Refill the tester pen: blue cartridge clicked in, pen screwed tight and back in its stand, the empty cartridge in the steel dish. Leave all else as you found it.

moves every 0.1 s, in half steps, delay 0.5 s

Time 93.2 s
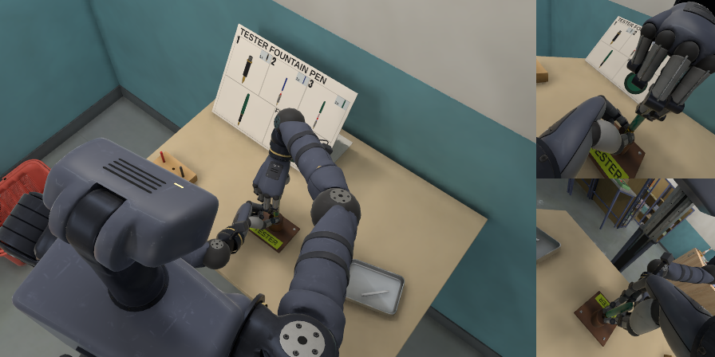C558 R505781412499600500477500403017t515531624i524563626m506563625r490540566l479539560e528709367 L504801412584550522525500403000t515464624i516445626m506455562r489457555l478458550e393758370

Rt500505499i500497500m500498500
R502500500502502498500i500496499m500499500r500500497
R502500500502520498500t500504499i499495498r500500497l500500497
R502500500500544500500t501505499m500499500
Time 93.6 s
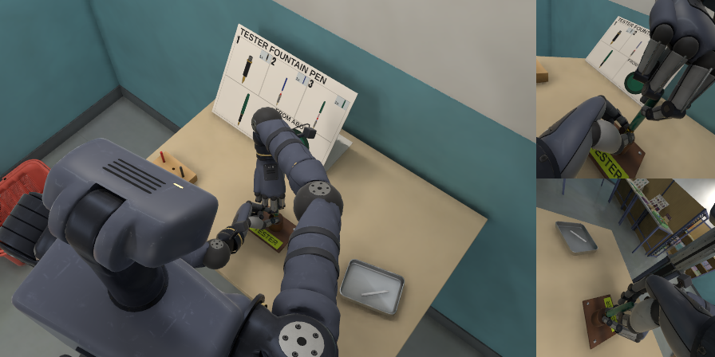C558 R505781412499600499508499400011t515534624i524559625m506560625r490540566l479539560e523708368 L504801412584550522525500403000t515464624i516444626m506455562r489457555l478458550e393758370

R500500500500572502500r500500497l500501498e535504490
R500500498500594500500r500501498l500501499
R502500498500604500500t502507498i499495499m500498499r500501498l500501499
R502500498500608502500t502508498r500501498l500501498
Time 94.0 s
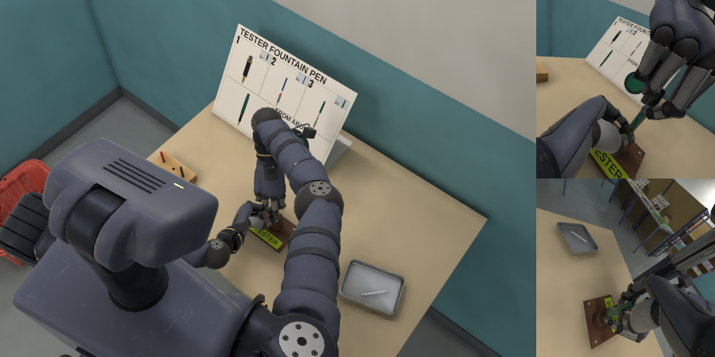C558 R505781412500600500506500400008t515535624i524559626m506559624r490540563l479539557e524708368 L504801412584550522525500403000t515464624i516445626m506455562r489457555l478458550e393758370

R502500498502608502500t503509497i499494498m500497498e606520434
R502500498502608500500t503510497r499501498l500501498
R500500496500608500500t503511497i499493498m500496499
R498498498502606502500i499493498l500501499e581512423
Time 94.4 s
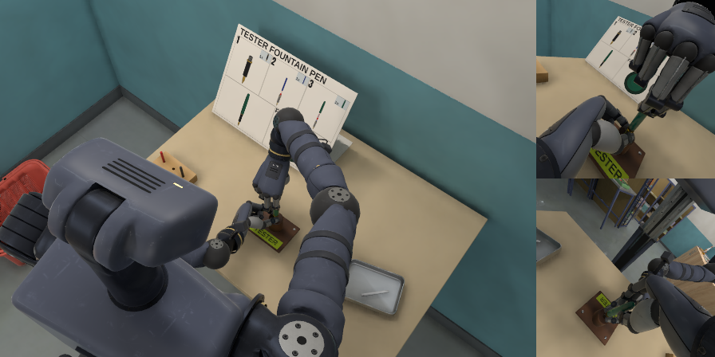C558 R505781412501600500449500414008t514536624i523558625m506558625r490541559l479540554e531710366 L504801412584550522525500403000t515464624i516445626m506455562r489457555l478458550e393758370

R498498498502596502500t504510497r500501499
R498500498502586502500t504509497i499494498m499497498
R498500498502580500500t503505498i499496498m500499499r500501499 Lt507465482i508536479
R498500496502576500500t503504499i499497499m500500499r500501500e524500467 Lt507464481i508538477
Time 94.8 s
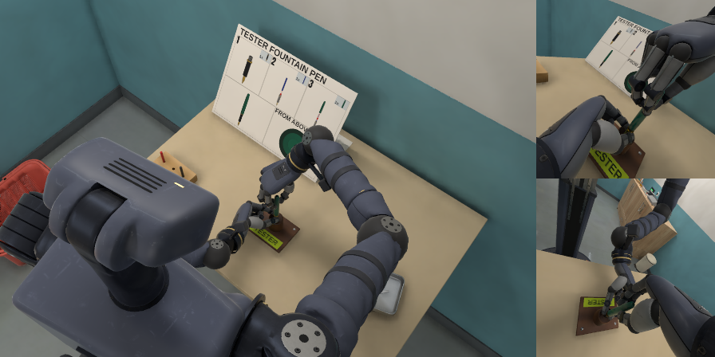C558 R506782412501600499401501488006t514537624i524558625m506558624r490542557l478541552e557715348 L504801412584550522525500403000t515464624i516444626m506455562r489457555l478458550e393758370

R498500498500572502500i498496499r500500501l501500501 Li509538477
R496500498500572502500t503509497i498494498m500498499
R498500500500578500500t503511497i498493498m500497499
R498500500500582500500i499493497r500500499l500500499
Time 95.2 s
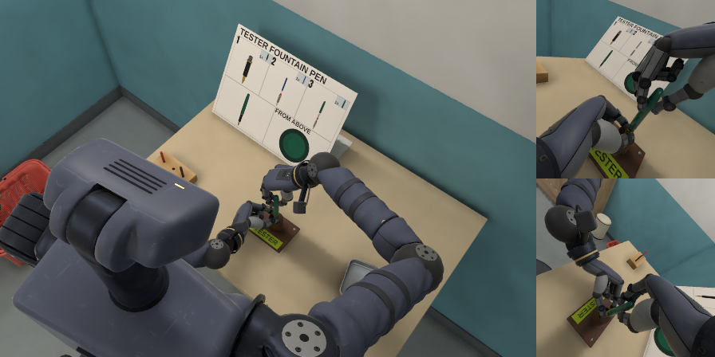C558 R506782412501600500411501546006t514537624i524558626m506557624r490542556l478542551e567715339 L504801412584550522525500403000t515464624i516444626m506455562r489457555l478458550e393758370

R498500502502590500500i499492497m500496499r500501499
R500500502500600498500
R500500502500606498500t504510497i498493498m500497499
R498500502500608498500t504509497i498494498m499498499e414554535
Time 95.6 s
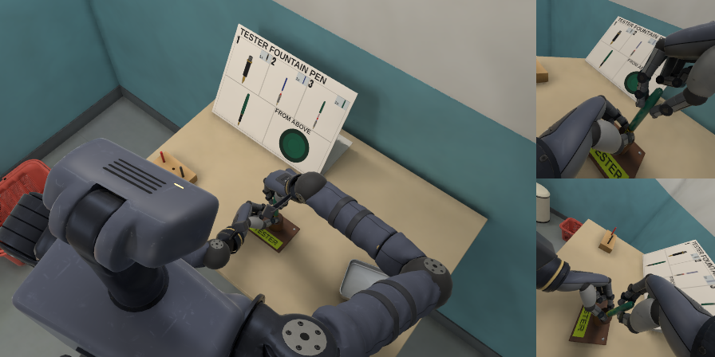C558 R505782412500600499456501590006t514536624i524558626m506557624r490542557l479542552e569720331 L504801412584550522525500403000t515464624i516444626m506455562r489457555l478458550e393758370

R498500500498610498500t504507498i499495499m499499500
R498500500498610498500t503506498
R498500498498594498500t503505499i499495499l500500501e409520541
R498502498498570498500t503504499i499496499m501500500r500499501 Lt506467484i508535480
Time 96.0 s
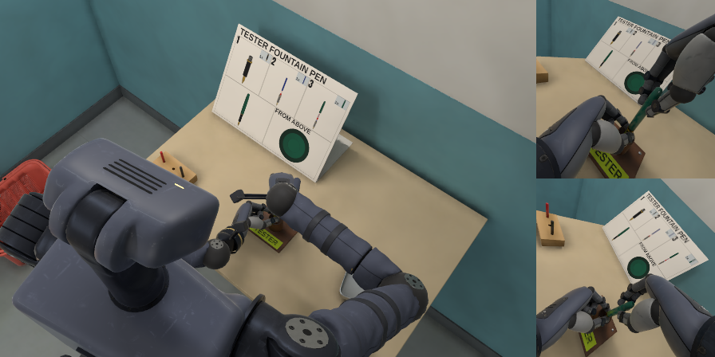C558 R505781412499600500527500596006t514536624i524558625m506557624r490543556l478542551e558734332 L504801412584550522525500403000t515463624i516444626m506455562r489457555l478458550e393758370

R500502498498530498500t501502499i499498499m500500499 Lt506469485i507534481
R500500498498484498500t500501500i500501500m500501500r500500499l500500499 Lt505476490i505527487m500499499
R500500498498442500500t500499500i500502500m499502500r500501499l500500499 Lt504483494i504520492
R502500498498410500500t500497500i500503500m500503500e586478467
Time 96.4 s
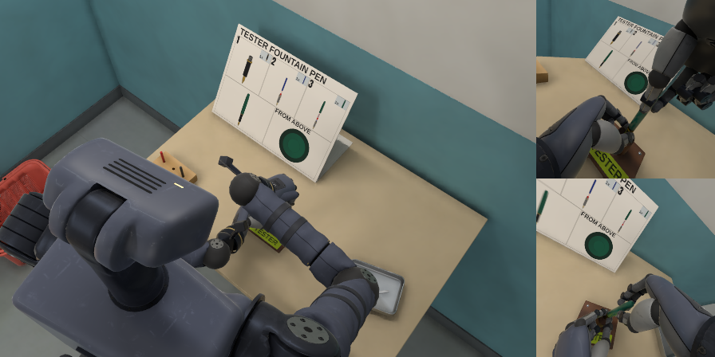C558 R505781412499600501587500550006t515536624i524558626m506557625r490543556l478542551e538741340 L504801412584550522525500403000t515463624i516444626m506455562r489457555l478458550e393758370

R502500496500396500500t500496500i500504500m500504501 Lt504479492i505524489m500500501
R500500496500392502500m500503500e597458460 Lt505475489i506528486
R500500498500392502500i500502500m500502500 Lt505471487i506531484
R502498498500392500500i500501500r500499502l501498502 Lt506468484i508534481
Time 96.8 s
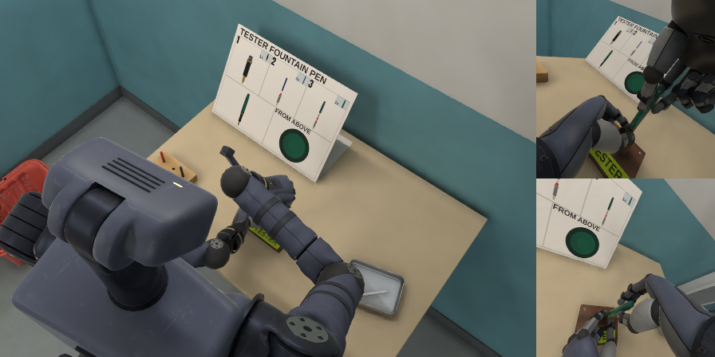C558 R505782412500600500583500555009t515535624i524560626m506558624r490543556l478542551e539741339 L504801412584550522525500403000t516464624i516444626m506454562r489457555l478458550e393758370

R500498498500398502500t500499500i500500499r500498506l501498503e563434490 Lt506464482i508537478
R500500498500408502500m501501501r500499504l501498506e550424509 Lt506463480i508538476
R502498500500416502500r500497504l500499504
R504498502500424502500r500498504
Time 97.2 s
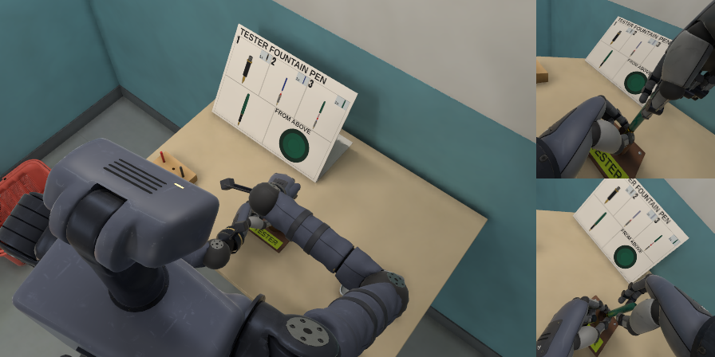C558 R505782412500600500528500596016t515532624i524563626m505562625r490543556l478542551e555735333 L504801412584550522525500403000t515464624i516444626m506454562r489457555l478458550e393758370

R504498502500430502500r500499505l500500502 Lt506466483i507536479
R502498502500430502500 Lt505474489i505529486m500500499
R502498502500428502500l501500502 Lt504482493i503521491m500500498l500499499
R500498502500426502500l501500502 Lt504483494i503520492m500500499
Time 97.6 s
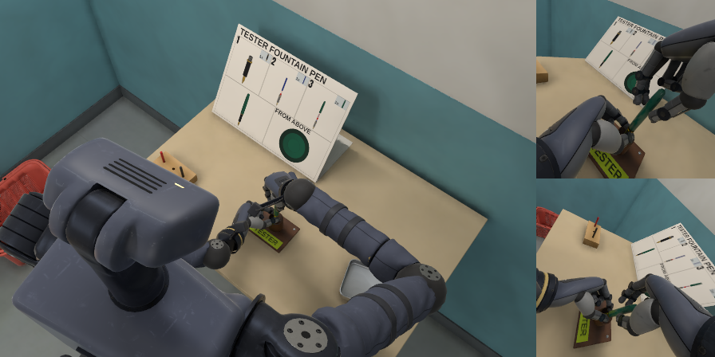C558 R505782411501600500450501586017t515531624i524563625m506563625r490541561l479539556e570718333 L504801412584550522525500403000t515464624i516444626m506454563r489457555l478458550e393758370

R498498502500420502500 Li502521491l500500501
R498500502500408500500l500500501 Lt503481493i501524489m500500501
R500500500500398500500 Lt503477491i501527487r500500501
R500500502500392500500 Lt504475489i503529485
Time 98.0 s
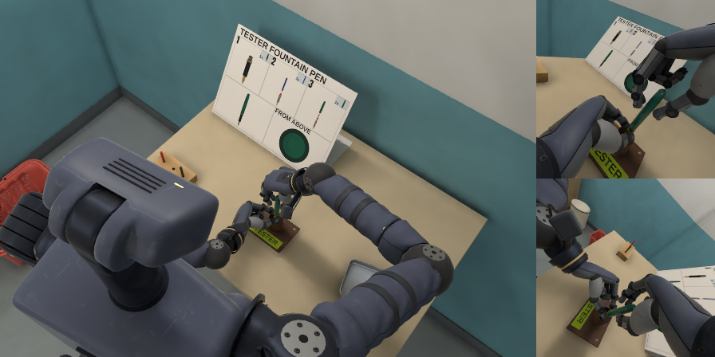C558 R506782412501600500413501549018t515531624i524563625m506563625r490540566l478539558e569712338 L504801412584550522525500403000t515464624i518444626m506454562r489457555l478458550e393758370

R500500502500392498500 Lt505472488i506530485
R500498500500392498500
R500500498500392498500
R500500500500392496500e401474548
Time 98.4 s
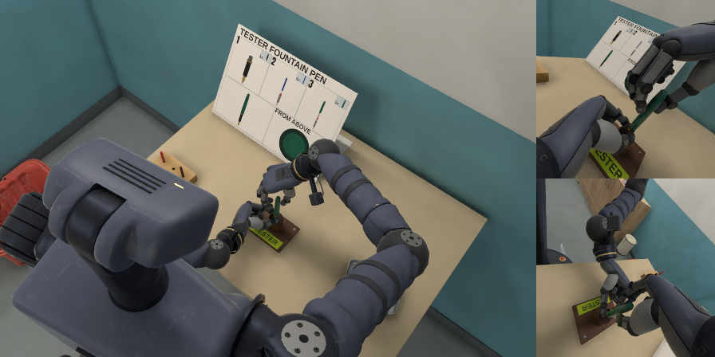C558 R506782412500600500400500493018t515530624i524563625m506563625r490540566l479539559e561714346 L504801412584550522525500403000t516464624i517444626m506454562r489456555l477458551e393758370

R500498502500398496500t500505500i499496500m500495500
R502498502500418496500
R502500500500442496500i500496500m500495500
R504500500500468498500t501503499i500499500m500498499
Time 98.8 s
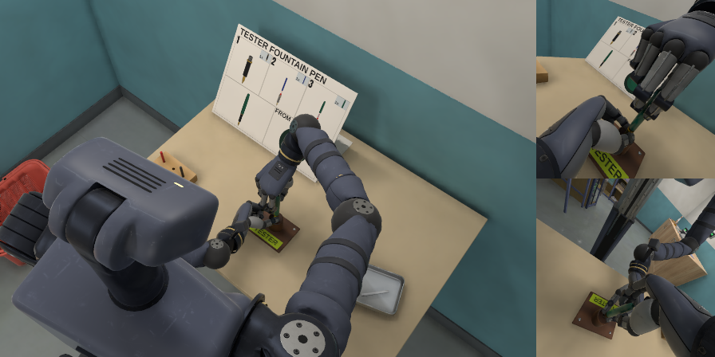C558 R505782412498600500445499417018t515530624i524563625m506563625r490540566l479539560e536711363 L504801412584550522525500403000t515464624i516444626m506454562r490457556l477458551e393758370

Rt501507498i500497499m500497498r500500498l500500498
Ri499497499r500500497l501500497
Ri499496499
R500500498500506498500t500506498i499495498m500497499r500500497l501501497
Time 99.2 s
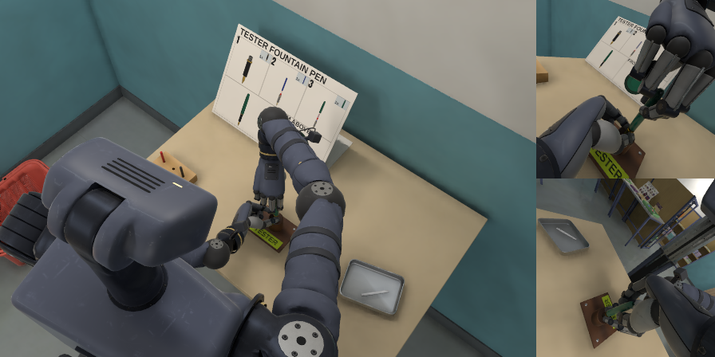C558 R505782412499600500499500400010t515534624i523560625m506559626r490540566l479539560e525708368 L504801412584550522525500403000t515464624i516445626m506454562r490457556l477458551e393758370

R500500498500524498500t500507498r500500497
R500500498500548500500l500500498
R502500498502576500500t501508498r500500497l500500498e549506487
R502500498502598500500i499496499m499497499l500500498
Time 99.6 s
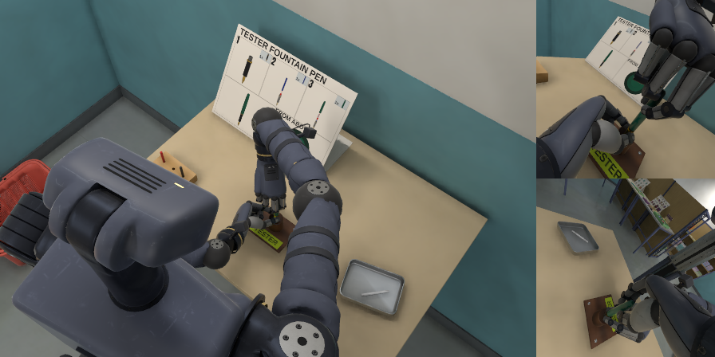C558 R505782413499600500508500400007t515536624i524560625m507557624r490540564l479539557e523708368 L504801412584550522525500403000t515464624i516444626m506454562r490457556l477458551e393758370

R504500498500606502500t503509497r500500497l500501498
R502500498500608502500t503510497i499495499m499496499r499501498l500501498e601520446
R500498498500608502500i499494498m500496498
R500498498500608502500t503510497i499493498m500495498r500501499l500501499
